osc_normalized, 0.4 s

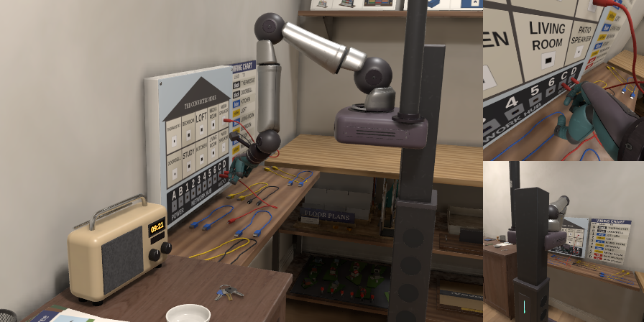R 514 41 106, 44 13 -89, 45 -89 10, 12, tips 17 28 106, 17 67 108, 7 44 74, -10 40 66, -22 39 59. Base. Camera -117 1757 624, 32 -92 -24, -94 -33 1

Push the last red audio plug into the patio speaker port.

[-0.104, 0.148, -0.062, 0.014, 0.053, 0.447, 0.75, 0.000, 0.000, 0.000, 0.000, 0.000, 0.000, 0.000, 0.000, 0.000, 0.000, 0.000, 0.000, 0.000, 0.000, 0.000, 0.000, 0.000, 0.000]
